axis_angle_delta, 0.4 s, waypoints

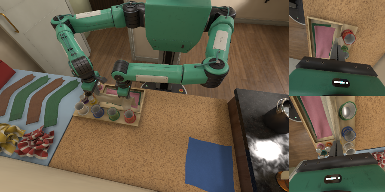R 504 -383 180, 1 0 -100, 100 -1 1, 2. L 506 -202 180, 0 0 -100, 100 0 0, 2. Base. Camera 872 -23 817, -51 -12 -85, -18 98 -3

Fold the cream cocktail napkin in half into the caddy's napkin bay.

right position: 0.1 -0.2 -1.4; rotation: -0.84 -0.36 -0.41 0.2; gripper: 0.0
left position: 0.1 -0.1 -1.5; rotation: -0.90 -0.44 0.00 0.1; gripper: 0.0
base: 0.0 0.0 0.0
